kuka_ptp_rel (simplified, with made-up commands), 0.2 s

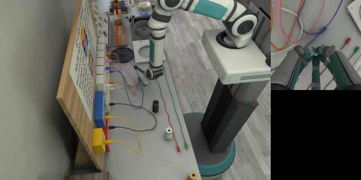R joints -2 59 120 73 -34 107, 476 -123 104, 19 -53 -82, -98 -7 -18, 8, tips 0 -12 147, 12 -4 147, 7 10 147, -7 10 147, -12 -4 147. Torso joints 922. Base. Camera 561 767 1059, -1 -65 -76, -100 8 -5

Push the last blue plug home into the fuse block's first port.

PTP_REL {A1 2.34, A2 4.78, A3 -7.52, A4 9.03, A5 3.04, A6 -6.05}
GRIP(5.4)
SET_index({index_x -1.0, index_y 0.8, index_z 0.3})
